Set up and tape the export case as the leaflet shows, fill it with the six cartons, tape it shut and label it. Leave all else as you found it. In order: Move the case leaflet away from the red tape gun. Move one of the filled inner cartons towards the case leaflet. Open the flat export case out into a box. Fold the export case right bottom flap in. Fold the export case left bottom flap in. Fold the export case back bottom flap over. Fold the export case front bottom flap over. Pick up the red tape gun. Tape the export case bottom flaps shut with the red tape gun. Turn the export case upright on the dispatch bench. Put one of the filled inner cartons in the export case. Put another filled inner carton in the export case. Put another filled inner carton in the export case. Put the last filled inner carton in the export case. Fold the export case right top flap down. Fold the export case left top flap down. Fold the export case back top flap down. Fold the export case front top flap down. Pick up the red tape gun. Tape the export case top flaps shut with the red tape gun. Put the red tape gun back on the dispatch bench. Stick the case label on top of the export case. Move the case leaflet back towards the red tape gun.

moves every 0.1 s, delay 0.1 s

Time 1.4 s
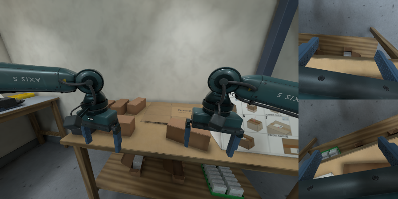C518 R545562311500600500405500531110e605524268 L461563317500600500405500531110e394503283 E518519

hold
E490510
E466535
E438564
E420582
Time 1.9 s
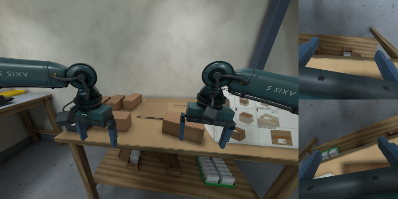C522 R539560314500600500403500524110e602522275 L455562314500600500403500524110e390501276 E514523

E424578
E447554
hold
hold
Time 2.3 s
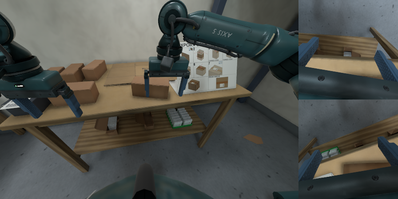C540 R511553324500600500400500494110e582515306 L430554299500600500400500494110e380494243 E497540

hold
hold
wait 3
R500497500 L500497500
R500493500e500493500 L500493500e500493500
